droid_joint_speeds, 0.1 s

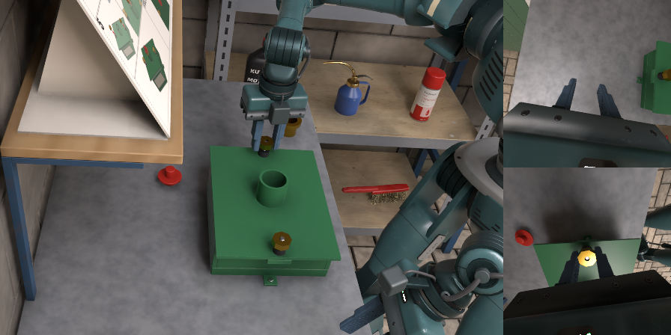R joints 55 67 -61 119 -103 93 157, 380 -299 118, 0 0 -100, -95 32 0, 29. L joints 98 44 -110 105 72 -47 -142, 540 131 154, 45 -29 -84, -53 -85 0, 40. Torso joints 409. Base. Camera 974 375 819, -49 -58 -65, -83 55 14

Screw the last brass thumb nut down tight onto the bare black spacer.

[0.00, 0.00, 0.00, 0.00, 0.00, 0.00, 0.00, 1.00, 0.00, 0.00, 0.00, 0.00, 0.00, 0.00, 0.00, 0.64, 0.000, 0.000, 0.000, 0.00]
